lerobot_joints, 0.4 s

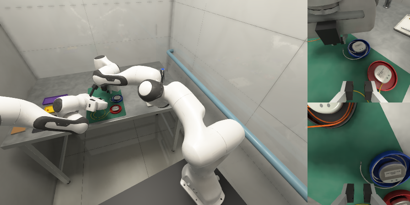R joints 2 77 49 36 -49 78 -106, 826 -108 60, 1 0 -100, -71 -71 -1, 14. L joints -7 55 34 100 -55 -19 -173, 699 -33 104, 48 -71 -52, -83 -56 0, 16. Camera -89 -37 719, 66 -33 -67, -45 -89 0
{"right_j1.pos": 1.9, "right_j2.pos": 77.2, "right_j3.pos": 49.4, "right_j4.pos": 36.3, "right_j5.pos": -49.3, "right_j6.pos": 77.8, "right_j7.pos": -105.8, "right_grip.pos": 17, "left_j1.pos": -7.1, "left_j2.pos": 54.9, "left_j3.pos": 34.0, "left_j4.pos": 100.5, "left_j5.pos": -54.9, "left_j6.pos": -19.1, "left_j7.pos": -173.5, "left_grip.pos": 20}

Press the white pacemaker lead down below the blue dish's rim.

{"right_j1.pos": 4.4, "right_j2.pos": 80.4, "right_j3.pos": 48.8, "right_j4.pos": 31.1, "right_j5.pos": -49.0, "right_j6.pos": 78.9, "right_j7.pos": -107.1, "right_grip.pos": 17, "left_j1.pos": -5.7, "left_j2.pos": 51.7, "left_j3.pos": 28.2, "left_j4.pos": 107.3, "left_j5.pos": -51.6, "left_j6.pos": -30.2, "left_j7.pos": -175.3, "left_grip.pos": 20}
